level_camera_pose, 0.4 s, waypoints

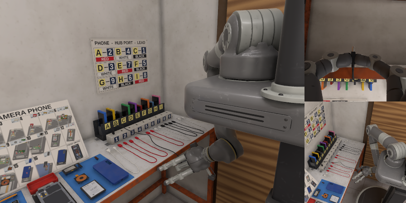R 106 532 774, -57 60 56, -71 -2 -70, 2, tips 0 -17 157, 30 125 157, 0 8 159, -30 125 156. Base. Camera 1267, -1 27 96, 100 4 0
R526633444443560556429498430002t500500500i500500500m500500500r500500500 B500500500

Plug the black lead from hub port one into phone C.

R526640444443560556429498430000t500509495i500501499m500484490
